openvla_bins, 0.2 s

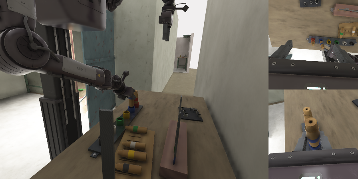R -19 46 802, 39 38 84, 87 15 -48, 32. L 177 -285 742, -2 96 28, -34 26 -90, 110. Base. Camera 379, 2 -96 -28

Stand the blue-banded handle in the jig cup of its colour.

128 133 130 128 128 128 52 128 128 128 128 128 128 255 128 128 128
